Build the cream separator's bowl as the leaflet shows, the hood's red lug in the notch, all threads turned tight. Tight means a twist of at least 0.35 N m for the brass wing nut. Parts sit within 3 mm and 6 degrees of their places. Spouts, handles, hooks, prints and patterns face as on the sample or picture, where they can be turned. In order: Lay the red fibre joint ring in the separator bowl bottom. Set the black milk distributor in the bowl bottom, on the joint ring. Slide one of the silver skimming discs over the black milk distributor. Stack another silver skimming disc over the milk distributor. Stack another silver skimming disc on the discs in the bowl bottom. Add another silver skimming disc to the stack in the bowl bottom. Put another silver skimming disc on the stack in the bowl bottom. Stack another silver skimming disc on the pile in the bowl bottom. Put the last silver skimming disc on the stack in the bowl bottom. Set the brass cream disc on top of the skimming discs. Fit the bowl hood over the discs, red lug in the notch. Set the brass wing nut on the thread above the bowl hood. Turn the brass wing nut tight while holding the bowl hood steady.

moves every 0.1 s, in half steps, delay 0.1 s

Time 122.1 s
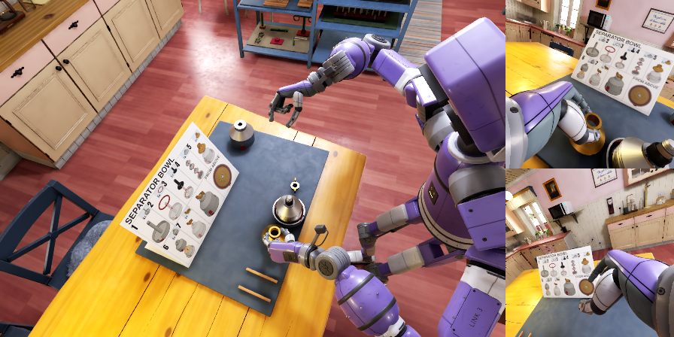C557 R507660395462562431412500548026t515518624i515575626m507544574r490540566e591660470 L499712326478564574596500529018t515478625i515433625m507456567r490459559e582685240

L519412533e471472508
L525416543500500500500m500500497r500499498e466478517
L530430552e462486526
L536448564e456496536
L540476568m500499499r500499499e458508543
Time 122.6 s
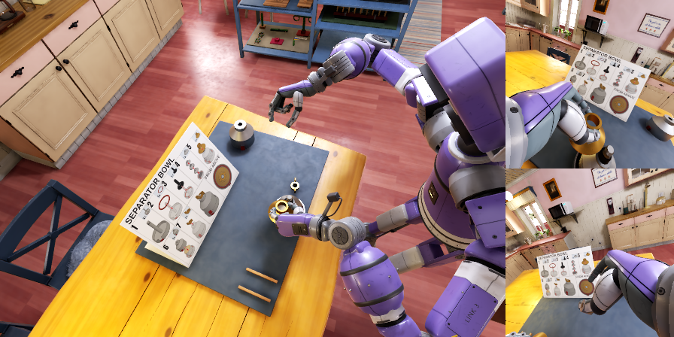C557 R507660395462562431412500548026t515518624i515575626m507544574r490540566e591660470 L506690338478564573596500529018t515478625i515432625m507456564r490457556e574679243

L535492556500500500500
L521500537
L511506519
hold
hold
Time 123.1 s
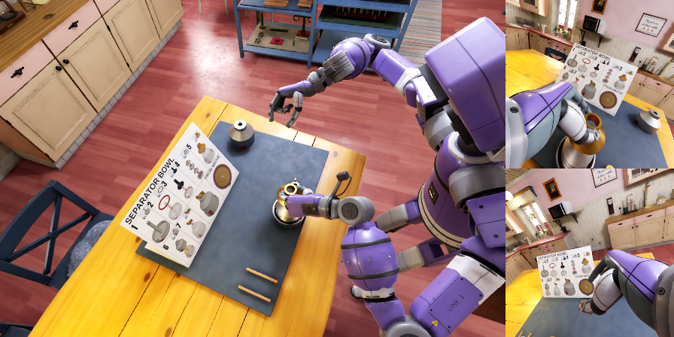C557 R507660395462562431412500548026t515518624i515575626m507544574r490540566e591660470 L512689349478564573596500529019t515478625i515433625m507455563r490457556e566681252

hold
hold
L497516500500500497500
L496532499
L496544499
L497548498t502484496
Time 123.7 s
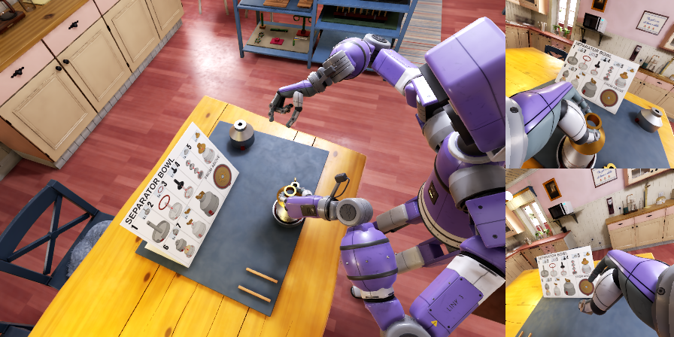C557 R507660395462562431412500548026t515518624i515575626m507544574r490540566e591660470 L512692349479565573596499529019t515478625i515433625m507455563r490457556e567683252

L500550500e512520497
L500548500e512518497
L500536500
L500524500
L500512500
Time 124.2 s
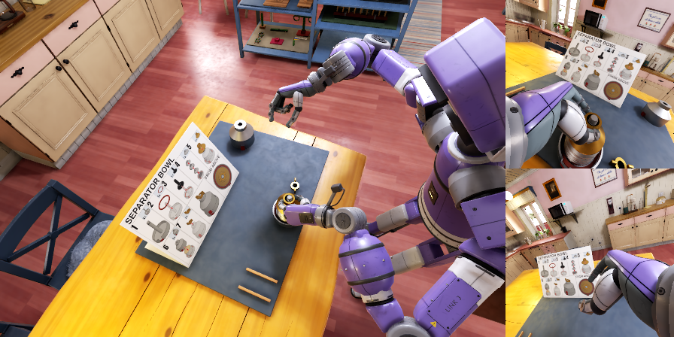C557 R507660395462562431412500548026t515518624i515575626m507544574r490540566e591660470 L511705349479565573596499529019t516477624i515432626m507455563r490457556e571689251

hold
hold
Rt500495500i500506500 L500500500498500499500t501493499i501508499
Rt500489500i500511500 L500500500497500498500t500501500i500501500
Rt500487500i500513500 L499500502494500498500i500499500
